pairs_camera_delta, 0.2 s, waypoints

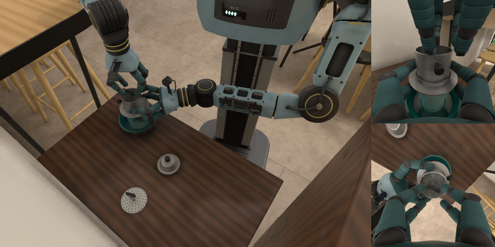R -160 -106 708, 5 60 80, -100 -2 8, 28, tips 18 -22 131, 19 22 131, -19 22 131, -19 -22 131. L -154 -55 749, -98 17 1, -13 -79 60, 52, tips 19 34 131, 19 -34 131, -19 -38 131, -19 38 131. Base. Camera 654, -5 -60 -80

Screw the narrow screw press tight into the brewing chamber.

R: position x=-9 y=+1 z=-1 rotation rx=-1.7 ry=-18.6 rz=-25.0 grip=-8 thumb thumb_x=+0 thumb_y=+5 thumb_z=+0 index index_x=+0 index_y=-5 index_z=+0 middle middle_x=+0 middle_y=-5 middle_z=+0 ring ring_x=+0 ring_y=+5 ring_z=+0 | L: position x=+0 y=+0 z=+0 grip=-15 thumb thumb_x=+0 thumb_y=-26 thumb_z=-7 index index_x=+0 index_y=+43 index_z=-18 middle middle_x=+0 middle_y=+47 middle_z=-18 ring ring_x=+0 ring_y=-47 ring_z=-19 | base forward=+0 left=+0 turn_left=+0.0
